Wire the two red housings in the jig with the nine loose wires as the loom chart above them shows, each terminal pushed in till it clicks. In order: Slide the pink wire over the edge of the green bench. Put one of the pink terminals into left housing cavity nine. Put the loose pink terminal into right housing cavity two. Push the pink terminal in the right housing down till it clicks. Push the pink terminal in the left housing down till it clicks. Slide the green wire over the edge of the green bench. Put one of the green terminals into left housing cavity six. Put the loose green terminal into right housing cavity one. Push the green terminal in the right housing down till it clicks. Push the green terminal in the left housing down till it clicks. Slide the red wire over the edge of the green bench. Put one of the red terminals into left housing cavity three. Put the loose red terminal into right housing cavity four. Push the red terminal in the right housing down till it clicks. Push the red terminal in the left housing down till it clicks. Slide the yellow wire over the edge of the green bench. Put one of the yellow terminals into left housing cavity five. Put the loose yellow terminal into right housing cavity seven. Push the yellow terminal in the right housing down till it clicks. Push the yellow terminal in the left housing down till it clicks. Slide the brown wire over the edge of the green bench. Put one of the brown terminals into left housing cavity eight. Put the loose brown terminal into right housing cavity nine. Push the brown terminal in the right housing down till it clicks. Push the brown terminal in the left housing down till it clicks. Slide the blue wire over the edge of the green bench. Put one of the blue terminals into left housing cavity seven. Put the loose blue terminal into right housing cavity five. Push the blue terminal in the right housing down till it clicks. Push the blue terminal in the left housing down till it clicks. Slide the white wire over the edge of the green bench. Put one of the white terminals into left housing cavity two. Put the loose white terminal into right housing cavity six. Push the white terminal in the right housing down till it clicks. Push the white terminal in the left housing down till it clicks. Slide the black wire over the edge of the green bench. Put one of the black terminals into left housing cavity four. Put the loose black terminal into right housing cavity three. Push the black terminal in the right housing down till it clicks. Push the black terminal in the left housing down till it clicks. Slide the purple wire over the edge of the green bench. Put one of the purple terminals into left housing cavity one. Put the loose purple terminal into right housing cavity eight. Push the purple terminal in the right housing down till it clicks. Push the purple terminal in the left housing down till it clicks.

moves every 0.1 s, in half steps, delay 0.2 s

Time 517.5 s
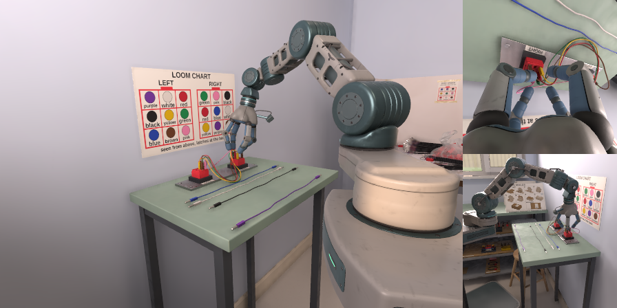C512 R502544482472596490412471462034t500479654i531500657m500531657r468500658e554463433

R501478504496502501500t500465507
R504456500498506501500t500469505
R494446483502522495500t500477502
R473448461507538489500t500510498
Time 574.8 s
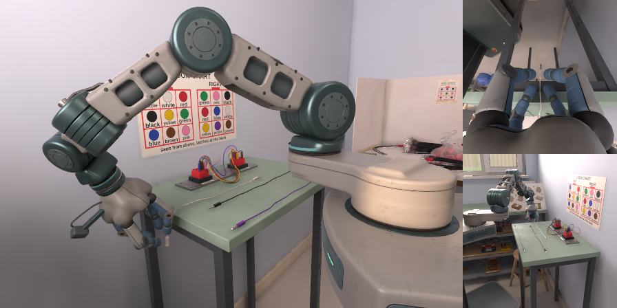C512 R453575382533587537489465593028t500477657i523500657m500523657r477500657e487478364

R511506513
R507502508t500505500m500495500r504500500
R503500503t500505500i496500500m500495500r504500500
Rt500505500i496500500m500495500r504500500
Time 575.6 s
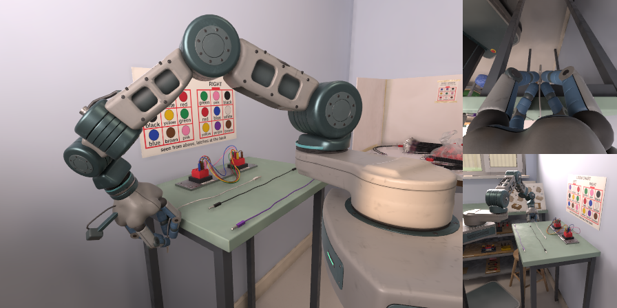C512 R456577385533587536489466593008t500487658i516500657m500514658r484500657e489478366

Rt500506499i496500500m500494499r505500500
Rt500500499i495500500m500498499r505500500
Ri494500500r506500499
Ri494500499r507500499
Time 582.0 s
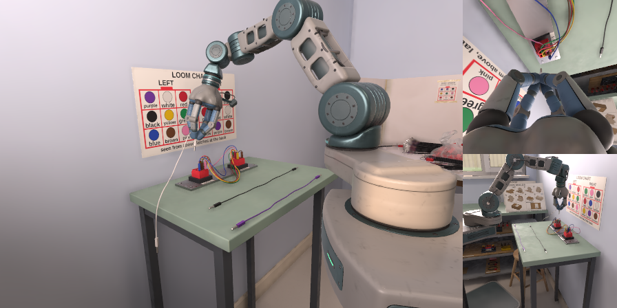C512 R470526452469594485471476408004t500489658i509500659m500512658r490500660e541453418

Rt500509496i485500492m500486493r516500491
R496502500502498493500t500509495i484500491m500484492r518500490
R490504502506498481500t500507497i488500494m500489495r513500493
R481506501509500471500t500506497i489500494
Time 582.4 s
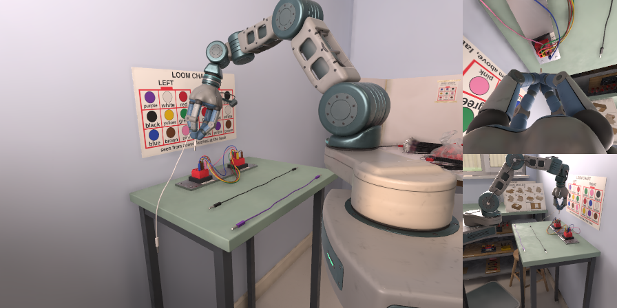C512 R470526452471595485471477407003t500489658i509500659m500512658r490500660e540453418

R481506501509500467500i488500494
R485508499507500474500t500508496i486500492m500487493r515500492
R492514501505500485500i485500492m500486493r516500491
R500522500t500509495i484500491m500485492r517500490
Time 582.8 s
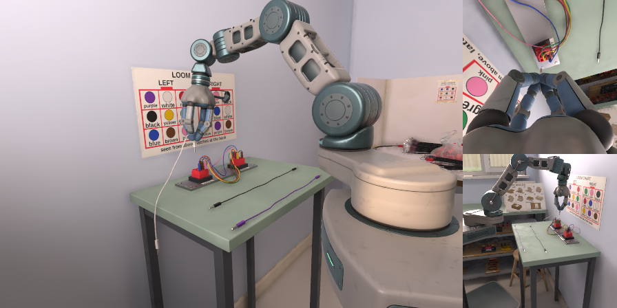C512 R467527452489599490468487406004t500489658i509500659m500512659r490500660e529456417

R502538499t500510495i483500490m500484491r518500489e505514502
R500546500t500509495i485500491m500485492r517500490
R502542499t500506497i489500494m500490495r513500493
R504532499
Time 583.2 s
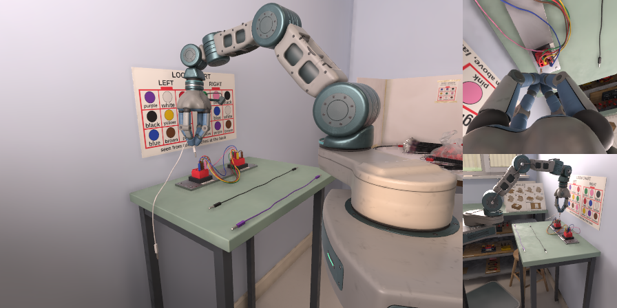C512 R467534452493599491467490406003t500489658i509500659m500511658r490500659e529459418

R504524499
R504518500i487500493m500488494
R502516499t500508496i486500492m500487493r515500491
R500512500t500509496i485500492m500486493r516500491
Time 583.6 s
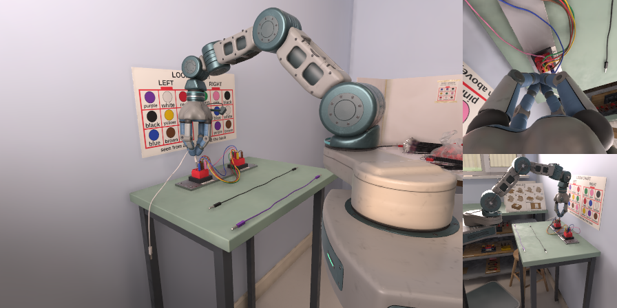C512 R467540452493599492467490406004t500489658i509500659m500512658r490500660e529460418

R500506500t500507496i487500493m500488494r515500492
Rt500506497i489500494m500489495r513500493
hold
Ri488500494
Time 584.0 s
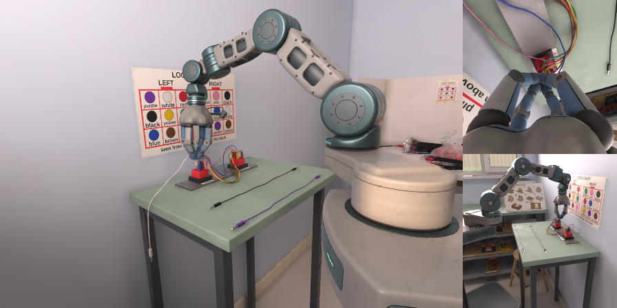C512 R467543452493599492467490406004t500489658i509500659m500512658r490500660e529460418

Rt500507497i487500493m500487494r515500492
Rt500508496i485500492m500486493r516500491
Rt500509495i484500491m500485492r517500490
Rt500510495i483500490m500484491r518500489
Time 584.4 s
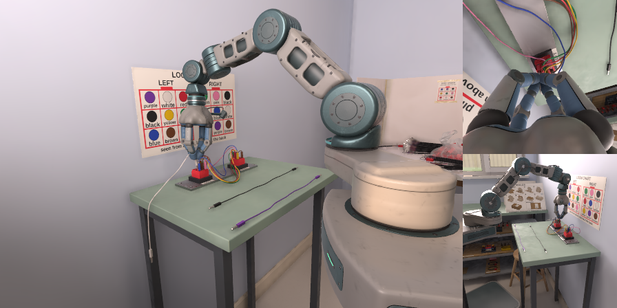C512 R467543452493599492467490406004t500489658i509500659m500512659r490500660e529460418

Rt500510495r519500489
Rt500506497i489500494m500490495r513500493
hold
R504504499
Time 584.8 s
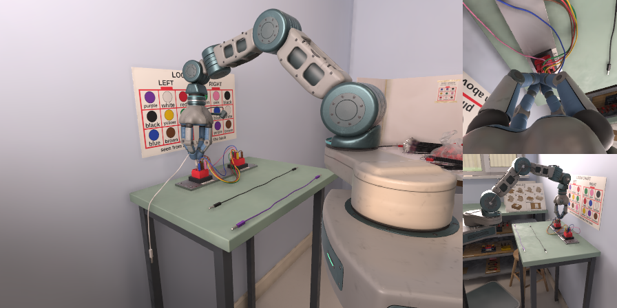C512 R467542452493599492467490406003t500489657i509500659m500511658r490500659e529460418

R508508499t500507497i488500493m500489494
R506510500i486500493m500487494r515500492
R504512499t500506497i489500494m500490495r512500493
R502510499t500502498i494500496m500494496r507500495
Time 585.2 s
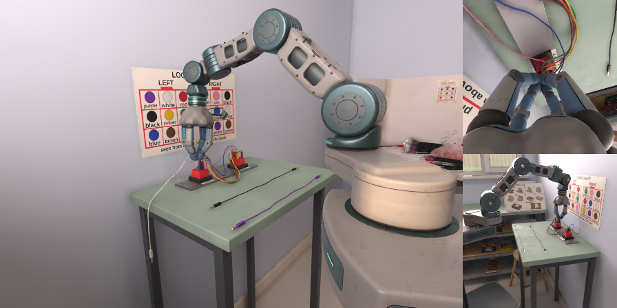C512 R468544452493599492467490406004t500489658i509500659m500512658r490500659e530460418

Rt500494499i505500498m500504498r496500497
R500504500t500488500i513500499m500510499r488500498
R502500499t500488501i515500500m500511500r487500499
Rt500489501i516500501r489500500
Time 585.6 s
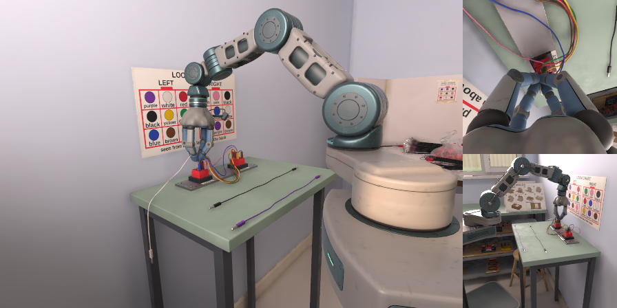C512 R468544452493599492467490406008t500487656i510500657m500514657r488500658e530460418

R502498499t500496500i516500502r495500500
Rt500499500i515500503
Rt500502500i513500503
Ri509500503
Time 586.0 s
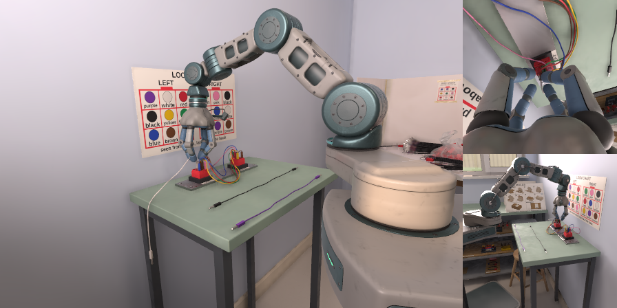C512 R468544452493599492467490406030t500475657i521500655m500523658r477500657e530460418

Rt500501500
hold
hold
Ri506500503
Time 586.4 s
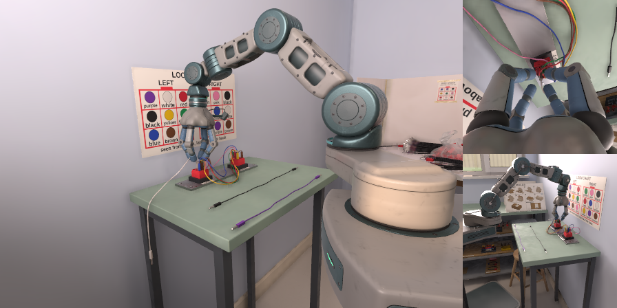C512 R468544452493599492467490406028t500477657i526500657m500524658r477500657e530460418

Ri505500503
hold
Ri505500503
Ri504500502
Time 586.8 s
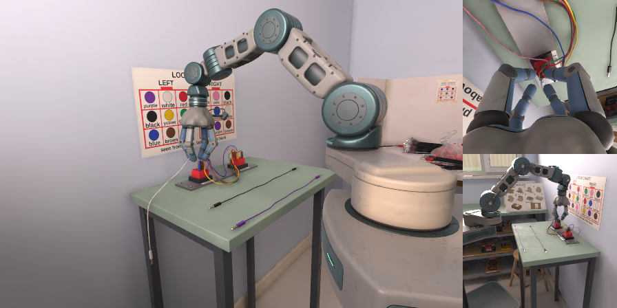C512 R468544452493599492467490406028t500477657i525500657m500524658r477500657e530460418

R501496497i504500502
R501480497
R501462497i504500502
R498442494501506502500i501500500
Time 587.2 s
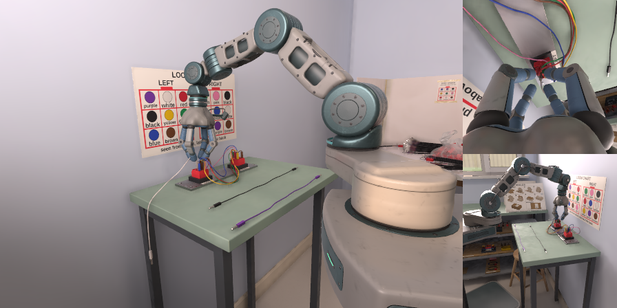C512 R469542452493599492467490406028t500477657i526500659m500524658r477500657e530460418

R496440482500516506500i496500499
R488456455501536515500i496500498
R481476432503554520500i496500499
R479488425503562520500i498500499
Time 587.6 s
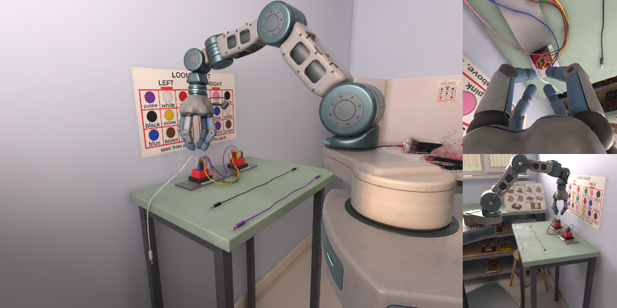C512 R468532449489599493459489409028t500477657i526500659m500524658r477500657e535454413

R477496425502564523500
R476500428504564522500
R476502428505562519500
R469508428504562516500
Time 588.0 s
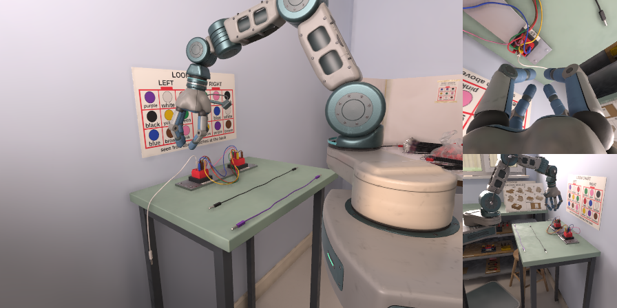C512 R462530432471595507422480441028t500477657i524500658m500524658r477500657e544446399

R464514432505564513500
R461520435506566511500e458508462
R459522436505566509500
R457528441505566507500
